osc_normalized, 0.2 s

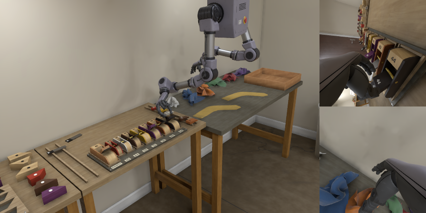R 331 -195 1022, 7 -13 -99, 94 -32 11, 96, tips 15 -12 123, 26 105 124, 5 106 125, -16 106 122, -40 102 103. L 223 441 949, -67 18 -72, -26 -96 1, 42, tips 12 -17 124, 23 -74 125, 5 -74 125, -12 -43 55, -28 -40 51. Base. Camera -700 1820 1698, 53 -75 -39, -83 -55 -6

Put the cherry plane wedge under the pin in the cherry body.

[0.000, 0.000, 0.000, 0.000, 0.000, 0.000, -1.00, 0.000, 0.000, 0.000, 0.000, 0.000, 0.000, 0.000, 0.000, 0.000, 0.000, 0.000, 0.000, 0.000, 0.000, 0.000, -0.006, -0.046, 0.056, -0.038, -0.083, -0.186, -0.14, 0.013, 0.026, -0.003, 0.007, -0.037, 0.000, 0.000, -0.042, -0.003, -0.001, 0.003, 0.029, 0.005, 0.013, 0.031, 0.000, 0.000, 0.000]
